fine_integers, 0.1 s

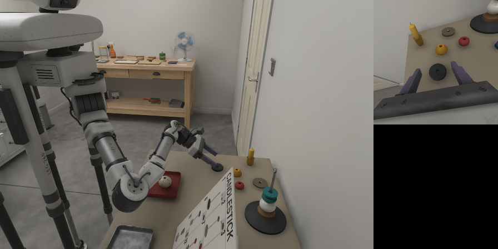R 703 127 53, 82 -3 -57, -3 -100 0, 74. Base. Camera 695 -685 617, -13 89 -44, 99 14 0
70335,12665,5286,27698,-388,14453,7384,0,0,0

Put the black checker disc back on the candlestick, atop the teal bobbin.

70492,12664,4784,27699,-386,14452,7384,-12,2,0
